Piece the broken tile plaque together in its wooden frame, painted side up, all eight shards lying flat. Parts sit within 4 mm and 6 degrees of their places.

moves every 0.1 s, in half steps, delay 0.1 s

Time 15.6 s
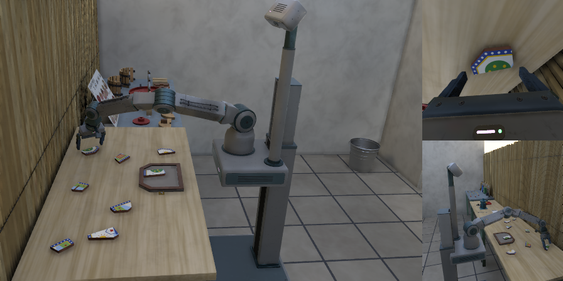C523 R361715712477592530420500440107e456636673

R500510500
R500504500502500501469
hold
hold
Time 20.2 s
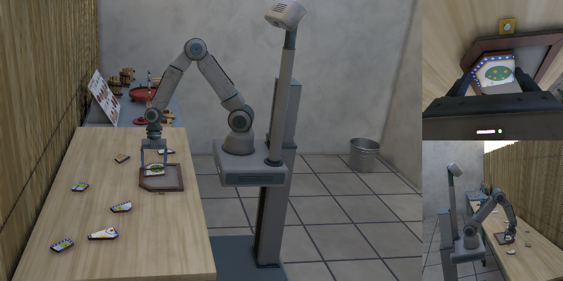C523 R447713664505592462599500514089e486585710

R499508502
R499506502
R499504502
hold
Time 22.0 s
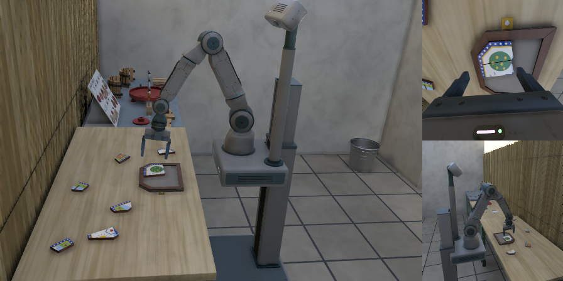C523 R447699664486597479598517514096e503575699

R498466499517502519500
R497486501507502509500
R499496502
R500500500
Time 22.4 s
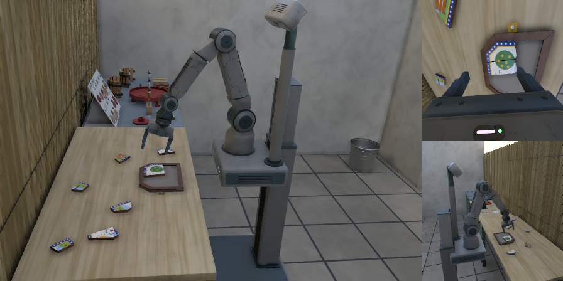C523 R447693664474596490595527515096e516570691

hold
hold
B500500503
B500500509
B500500517
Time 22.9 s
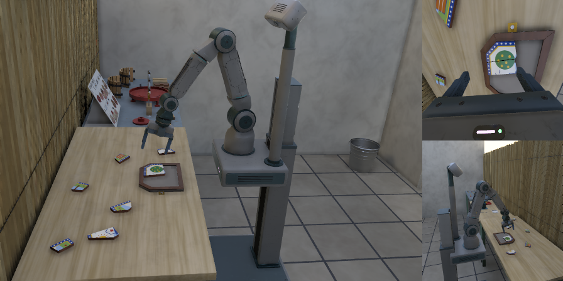C523 R447693663474596490595527516096e516570691

B500500525
B500500532
R501500498 B500500538
B500500544
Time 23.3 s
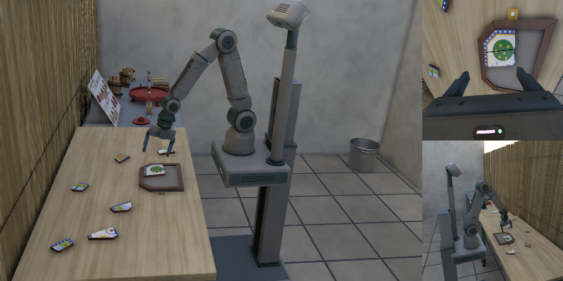C523 R450693655475596488594527523096e516570689

B500500549
B500500555
B500500560
B500500566
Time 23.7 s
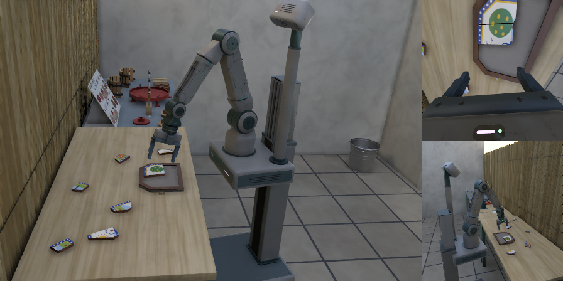C523 R458693639477596484589527536096e519570683

B500500570
B500500574
R501500498 B500500578
B500500582
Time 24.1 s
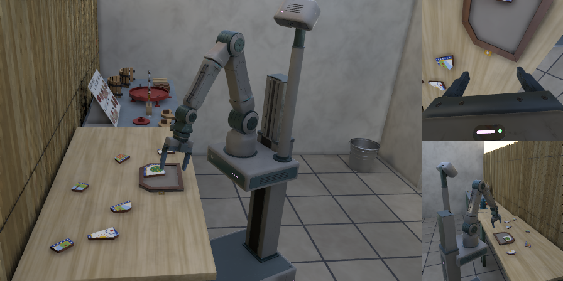C523 R473693620481596480580527554096e524570675

B500500584
B500500586
B500500588
B500500589
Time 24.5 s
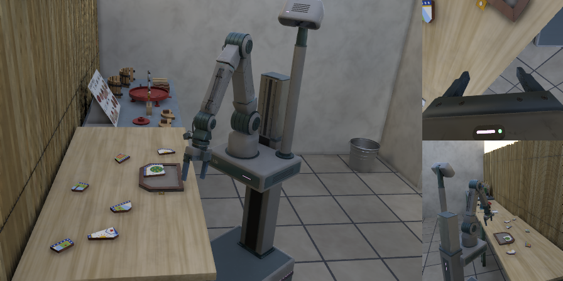C523 R496693601486596476565527572096e531570667

B500500589
B500500589
R500500500500498500500 B501500589
B501500587
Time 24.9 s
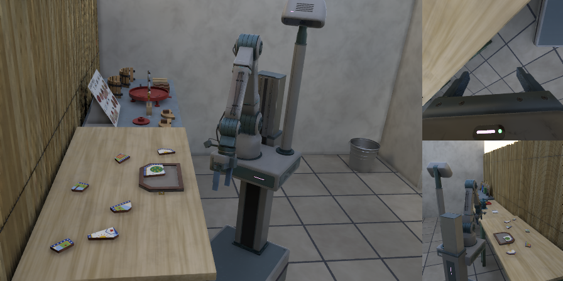C523 R524693588493596474544527586096e541570661

B500500585
B500500583
R500498502 B500500580
B500500577
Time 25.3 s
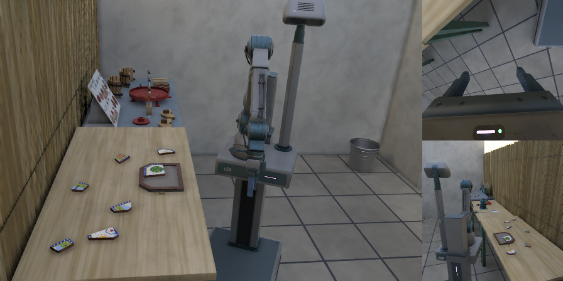C523 R553693583500596473521527594096e552570658

B500500572
B500500568
R498500500 B500500563
B500500558
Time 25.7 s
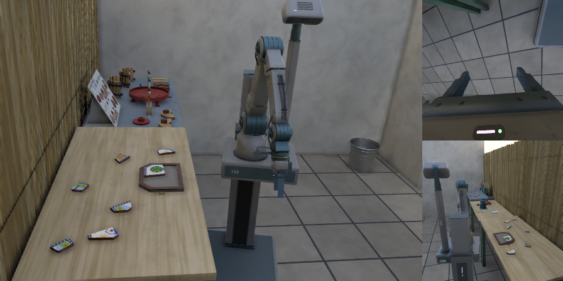C523 R578693584505596473501527596096e561570657

B500500552
B500500545
B500500539
R498500499500502500500 B500500533
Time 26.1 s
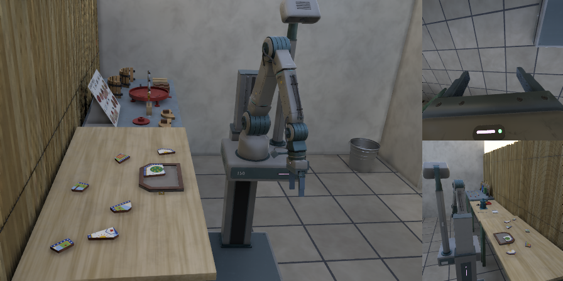C523 R595693588509596474487527595096e568570658

B500500527
B500500520
B500500513
R498500499
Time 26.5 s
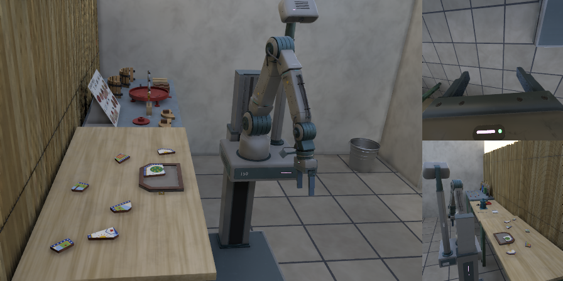C523 R603693591511596475481527594096e572570659

B505500501
B515500499
B527500499
B539500499
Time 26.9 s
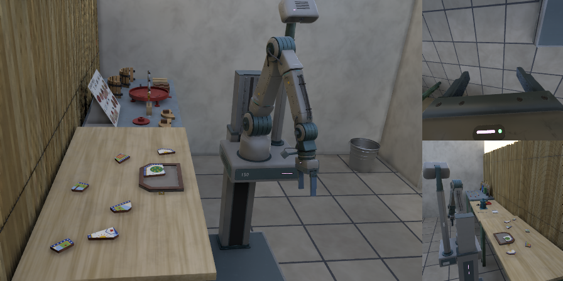C523 R604692588511596475481527594096e573570657

B550500500
B558500500
B564500500
B567500500
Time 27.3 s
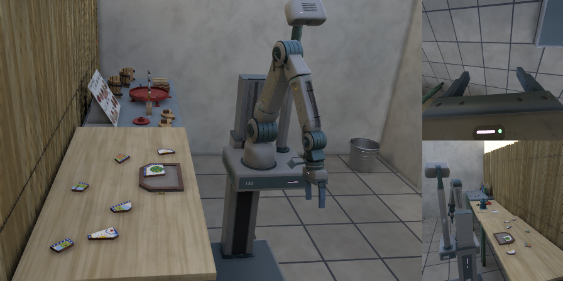C523 R607693566511596475481527594096e576570637

B567500500
B565500499
B561500499
B555500499
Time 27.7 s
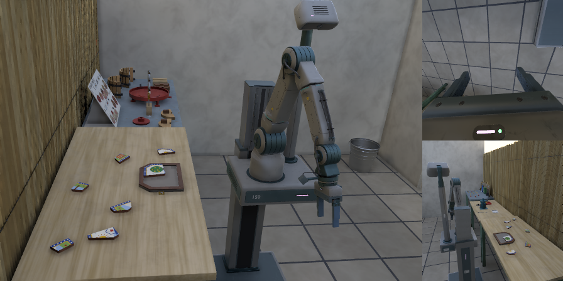C523 R611693539511596475481527594096e581570610

B546500500
B536500500
B524500500
B511500500
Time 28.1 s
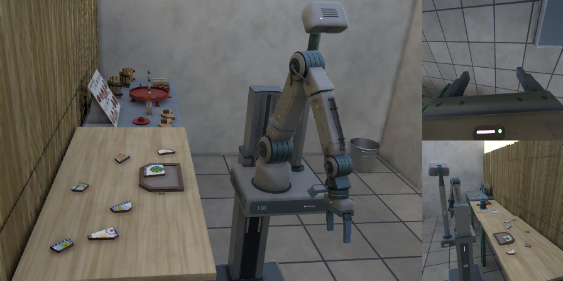C523 R614693521511596475481527594096e584570590

B502500497
B500500492
B501500483
B502500475
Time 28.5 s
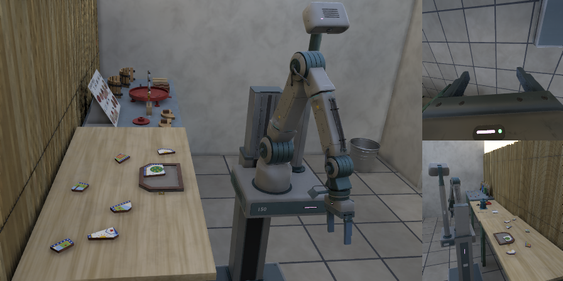C523 R613693519511596475482527595096e584570587

R498500499 B503500467
B504500461
B504500454
B504500449
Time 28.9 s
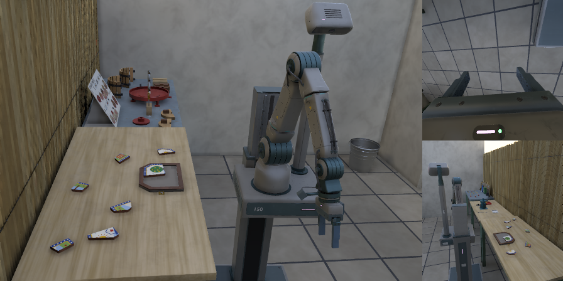C523 R602693514508596474491527596096e580570585

B505500443
R498500500 B506499438
B506499432
B506499427
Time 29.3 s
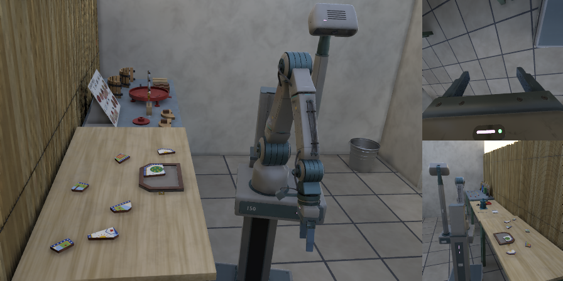C523 R582693508503596473508527596096e573570582

B506499424
B507499420
R498500500 B507499417
B508499415
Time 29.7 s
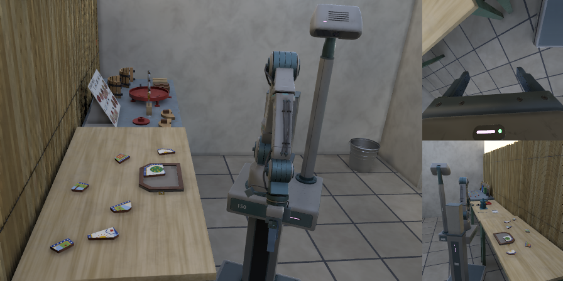C523 R554693506497596473529527592096e562570580

B508499413
B508499413
B507499412
B507499413
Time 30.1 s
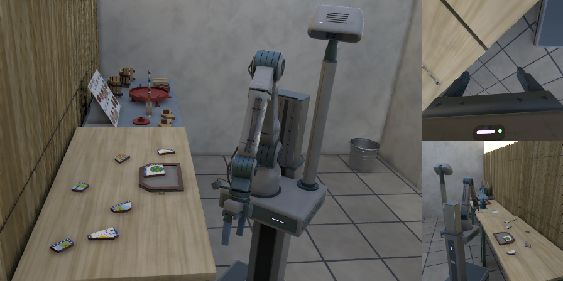C523 R523693511491596474551527582096e550570581

B507499413
B507499415
B507499417
B507499421
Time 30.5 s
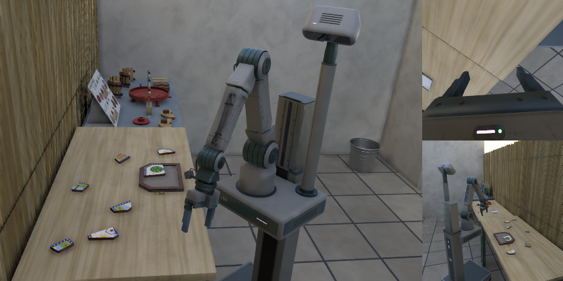C523 R495693524485596477570527566096e538570585

B507499425
B506499429
B505499433
B505499438
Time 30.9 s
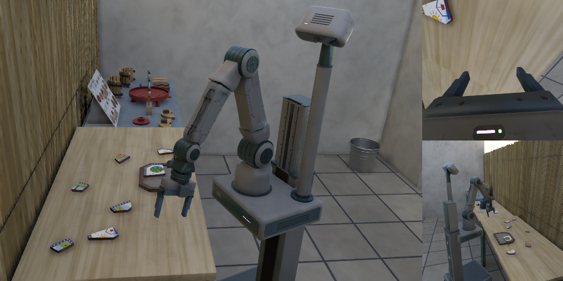C523 R474693540480596481583527550096e529570590

R501500498 B505499443
B504499449
B504499456
B503499463
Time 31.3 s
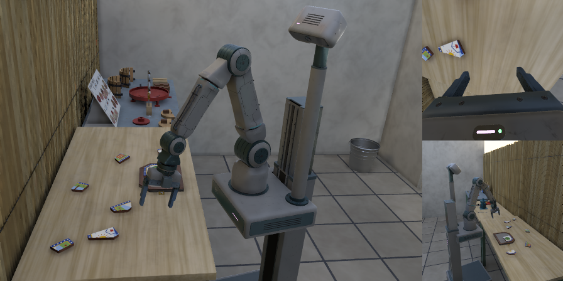C523 R461693555477596485590527536096e523570596

B502499470
B502499477
R503498499 B501499483
R501500498 B501499491
